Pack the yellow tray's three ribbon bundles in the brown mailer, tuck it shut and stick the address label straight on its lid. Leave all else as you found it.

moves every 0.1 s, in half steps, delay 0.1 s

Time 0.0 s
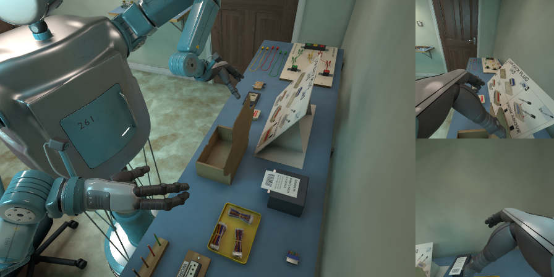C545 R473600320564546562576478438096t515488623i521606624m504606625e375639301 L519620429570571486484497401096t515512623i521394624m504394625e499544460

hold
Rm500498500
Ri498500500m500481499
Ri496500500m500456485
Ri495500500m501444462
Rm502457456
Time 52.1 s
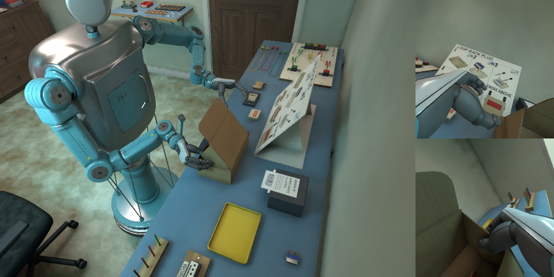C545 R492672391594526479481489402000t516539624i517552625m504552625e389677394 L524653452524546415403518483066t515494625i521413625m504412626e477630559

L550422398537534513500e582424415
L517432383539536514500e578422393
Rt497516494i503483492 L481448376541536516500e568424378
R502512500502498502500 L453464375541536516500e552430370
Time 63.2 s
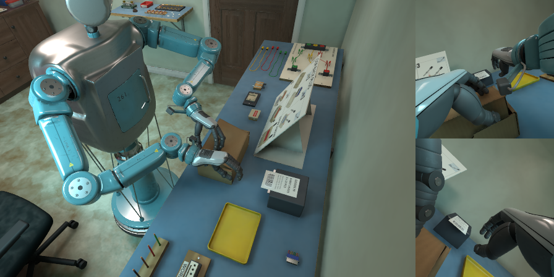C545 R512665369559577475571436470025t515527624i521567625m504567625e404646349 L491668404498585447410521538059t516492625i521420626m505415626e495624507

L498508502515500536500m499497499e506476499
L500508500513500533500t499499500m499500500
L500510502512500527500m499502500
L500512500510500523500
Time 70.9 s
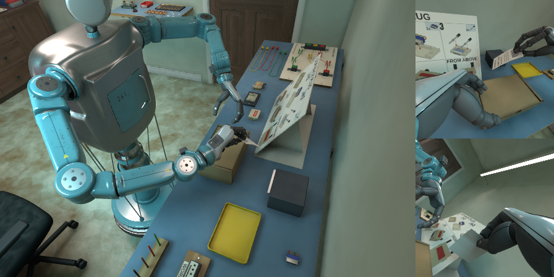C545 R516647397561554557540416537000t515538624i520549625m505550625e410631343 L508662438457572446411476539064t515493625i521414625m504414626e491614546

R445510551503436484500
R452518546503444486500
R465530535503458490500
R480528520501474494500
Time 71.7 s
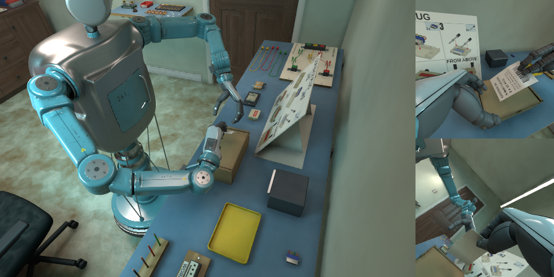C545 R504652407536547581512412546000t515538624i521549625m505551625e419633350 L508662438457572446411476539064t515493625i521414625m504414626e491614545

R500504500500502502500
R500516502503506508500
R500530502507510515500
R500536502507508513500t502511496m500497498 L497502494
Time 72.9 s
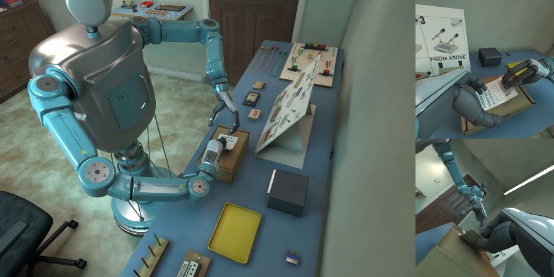C545 R502670404534561572527420554000t515539624i521549625m505551625e417636350 L502667425457572446411476539064t515493625i521414625m504414626e494618534

L493524487
L498522496
L500516500
Lm500499500
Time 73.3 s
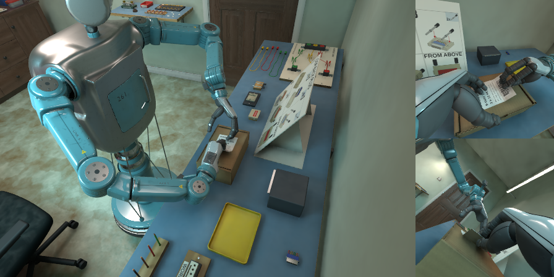C545 R502671404534561571527421555000t515539624i521549625m505551625e417636350 L502670424457572445411477539063t515493625i521414625m505415625e494621532

L498510502
hold
Lm499497501
Lm498496501
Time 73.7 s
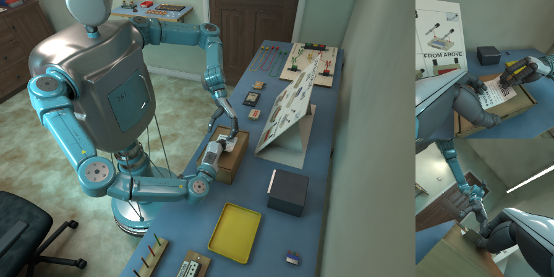C545 R502671404534561571527421555000t515539624i521549625m505551625e417636350 L502670424458572445411477539063t515493625i521414625m505416625e494621532

R502500500t501506498i500497499m500498499 L498504500
Rt500501500i500501500m500499500 L496496500
R502500502t500499500m500501500 L493488491m498496501
Rt500498500i500502501m500502500 L488482477502500502500m499496501
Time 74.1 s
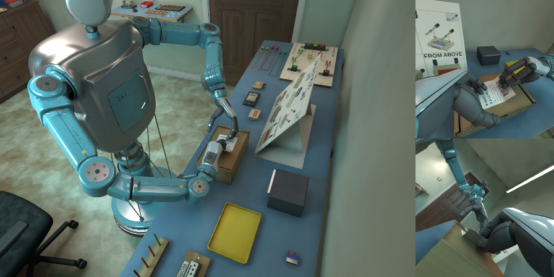C545 R502671404533561572527421555000t515537625i521549625m505551625e417636350 L501669423457572445411477539064t515493625i521414625m503413625e494620532

Rt500498500i500504501m500503500 L485486466m500499500
Rt500498500i500508502m500504500 L485500466m501502500
R500500500t500493500i500512500m500509500 L488512475
Rt500492499i500511500 L495518486e499506484
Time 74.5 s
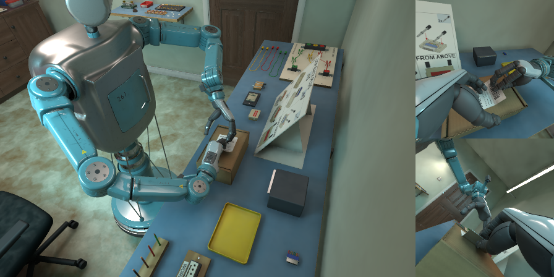C545 R502671404534561572527421555005t515534625i521553626m505556625e417636350 L498669417457572446411476539064t515493625i521414625m504413626e495621525

Rt500492499i500510499 L498520496e499504494
Ri500505500 L500518500
L498518502
L498518500
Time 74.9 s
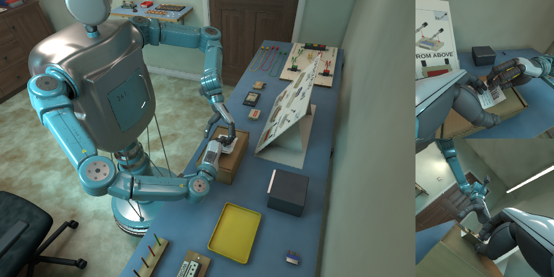C545 R502671405534561572527421555018t514528623i521562626m505561625e418636351 L498671416458572445411477539063t515493625i521414625m506416624e495622525

Rt501498501 L496518502m498497501
L496518502m497496501
R500500498 Lm497495502
Rt501498501 Lm497494502
Rt502499501 Lm496494503
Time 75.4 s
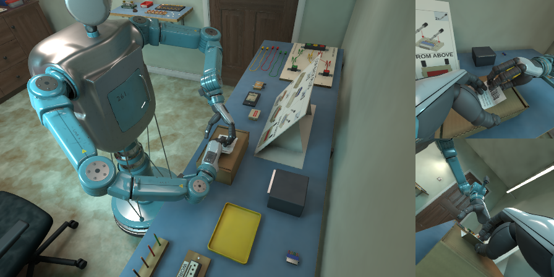C545 R502671404534561571527421555018t515528624i521562626m505561625e417636350 L499671416458572445411478539062t515493625i521414625m506417624e495622525

Lm496493503
R500500498
R500500496 Lm496492502
R499498494t501499501 Lm495491502
R497496490t501500500
R494496483 Lm495490502
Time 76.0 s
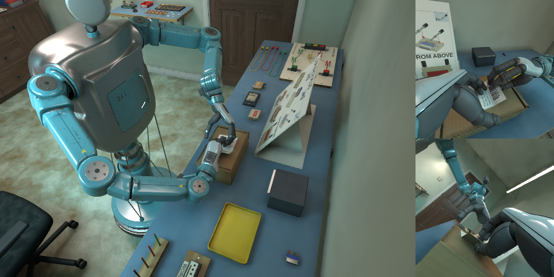C545 R502670404533561572527421555018t515528625i521562626m505561625e417635350 L499670416458572445411479539062t515493625i521414625m505416625e495622525

R492496479t501501500 Lm495490502
R492496475t500503500 Lm495489502
R489496471500500502500t499504500
R487496465 Lm496488503
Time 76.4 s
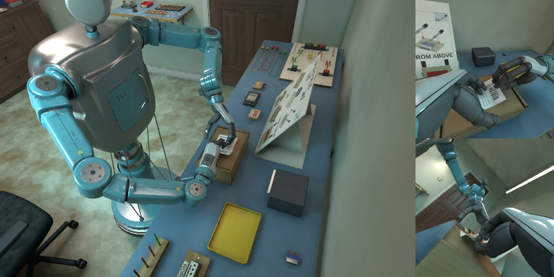C545 R500669399534561571527421555017t516530625i521562626m505561625e415634348 L498670416458572445411479539063t515493625i521414625m504416625e495622525

R486496461
R485496462
R487496467 Lm496487502
R492496477500500500500
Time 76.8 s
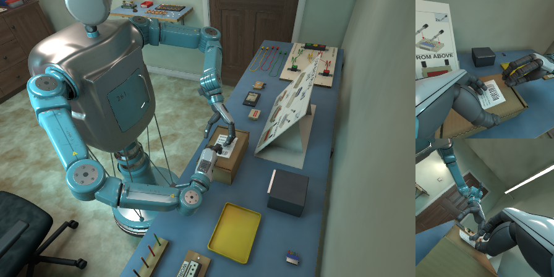C545 R496668392533562571527421555014t515532625i521562626m505561625e412633345 L498670416459572444410479539063t515493625i521414625m504416625e495622525

Lm496486502
hold
Lm496485501
hold
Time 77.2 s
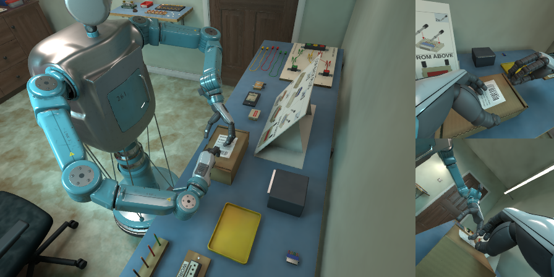C545 R496668390533562571527421555014t515532625i521562626m505561625e411632344 L498670416459572445411479539063t515493625i521414625m504415625e495622525

Lm496485501
Lm496485501
R504502498 Lm496484501
hold
R504502498
hold
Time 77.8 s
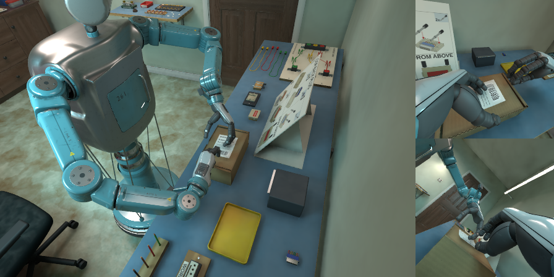C545 R496668390533562571527421555014t515532625i521562626m505561625e412633345 L498670416458572445411479539063t515493625i521414625m504415625e495622525

Lm496484501
hold
R500498498t500498500i500502500m500502500 L500520502m497483501
R492480497500504500500t500492500i500507500m500508500 L500508502
R482460496500512500500t500487500i500513500m500513500 L498494498
R468440495500524500500t500483500i500517500m500517500 L492488481
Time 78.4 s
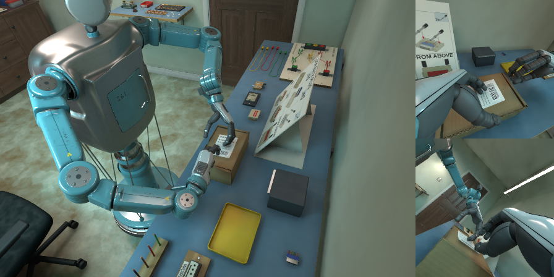C545 R494664390536562570529422555027t515526625i521568626m504568625e407630341 L498669416458572445411477539067t515493625i521414625m503408626e495622525

R456428496500536500500t500481500i500518500m500518500 L483486464
R442422495500544500500t500483500i500516500m500516500 L480494458m499498500
R434424496502544498500 L481504462m502508500
R438436498500534498500 L488514475m503513500
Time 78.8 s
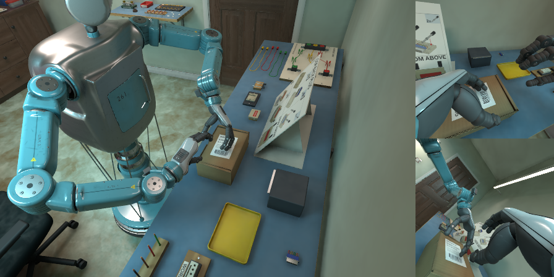C545 R484648387555562556544421544067t515506625i521588626m504588625e382623331 L494668408457572446411476539070t515493625i521414625m501401626e496622517

R452456502500518500500 L495518489m503513499
R472476501500506500500 L500514498
R490490501 L500510500m500505499
R498498500502500500500 L500500502m499503500e504492500
